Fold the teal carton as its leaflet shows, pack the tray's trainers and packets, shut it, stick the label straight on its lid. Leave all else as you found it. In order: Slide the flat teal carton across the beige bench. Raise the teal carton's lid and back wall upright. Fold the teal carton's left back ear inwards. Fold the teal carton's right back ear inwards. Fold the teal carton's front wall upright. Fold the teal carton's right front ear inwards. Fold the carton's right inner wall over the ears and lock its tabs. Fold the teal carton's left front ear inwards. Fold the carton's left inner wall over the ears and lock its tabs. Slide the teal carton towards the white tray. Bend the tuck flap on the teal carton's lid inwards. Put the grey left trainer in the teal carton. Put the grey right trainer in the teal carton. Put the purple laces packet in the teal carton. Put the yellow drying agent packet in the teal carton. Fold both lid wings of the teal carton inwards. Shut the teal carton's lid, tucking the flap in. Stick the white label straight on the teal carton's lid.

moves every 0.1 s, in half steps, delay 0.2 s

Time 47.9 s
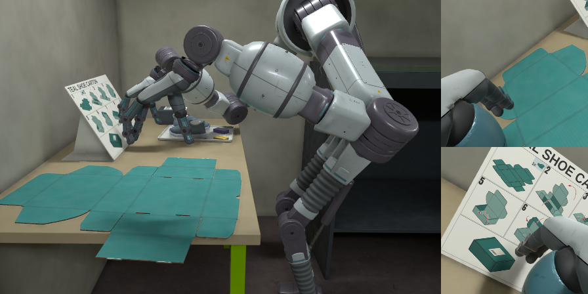C517 R425576596500600500401500512119t521486652i530630654m506630655e516580669 L465560471501600500599499487119t521513652i530370654m506370654e594549452

hold
B499501500
B498503500
B495506500
B492509501
B490512501
B488515501
B485518501
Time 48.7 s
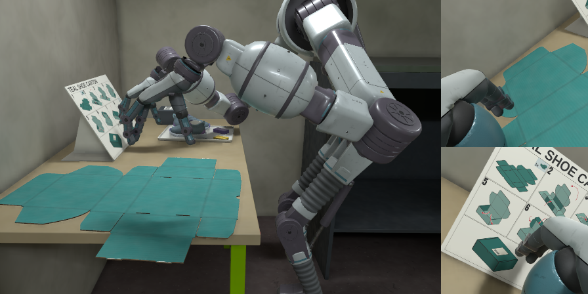C517 R427576593500600500401500512119t521486652i530630654m506630655e518580665 L467560468501600500599499487119t521513652i530370654m506370654e596549448

B483521501
B481524501
B479526501
B476529501
B474531502
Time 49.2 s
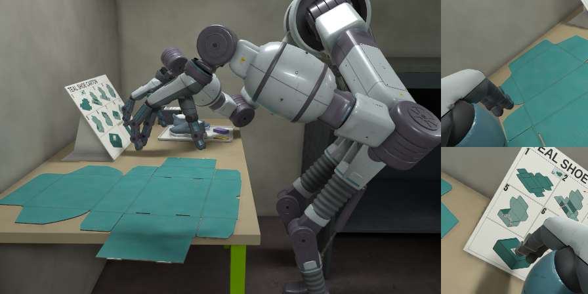C517 R434576581500600500401500512119t521486652i530630654m506630655e526580653 L475560456501600500599499488119t521513652i530370654m506370654e605549436

B473533502
B472534502
B471536502
B469537502
B468539502
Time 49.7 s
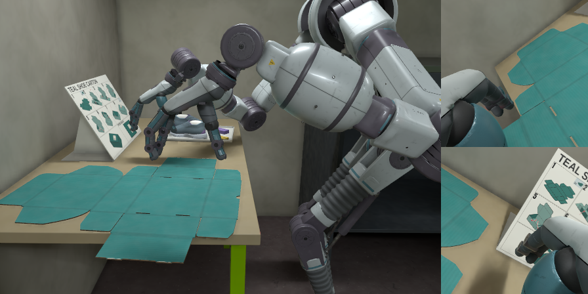C517 R446576561500600500401500511119t521486652i530630654m506630655e538580633 L488560437501600500599499488119t521513652i530370654m506370654e618549417

B467540502
B467541502
B466541502
B466541502
B466541502
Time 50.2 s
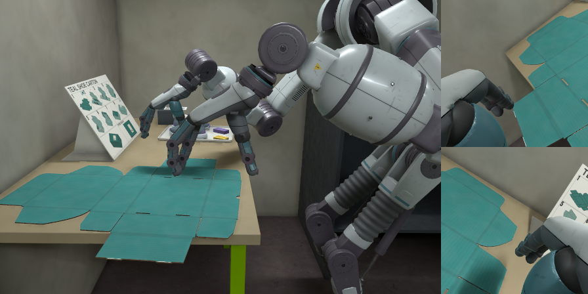C517 R459576540500600500401500510119t521486652i530630654m506630655e549580615 L502560416501600500599499489119t521513652i530370654m506370654e630549399

B466541502
B466541502
B467541502
B467540502
B468539502
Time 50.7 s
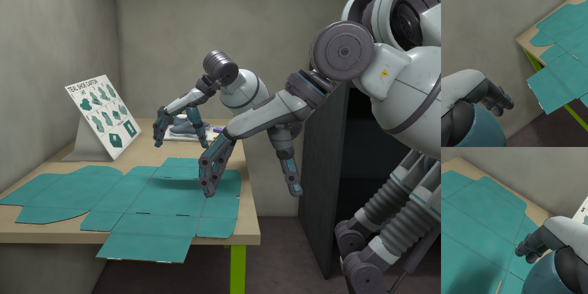C517 R476576513500600500400500510119t521486652i530630654m506630655e567580587 L520560390501600500599499490119t521513652i530370654m506370654e650549371

B469537502
B471535502
B472534502
B474532502
B476530502
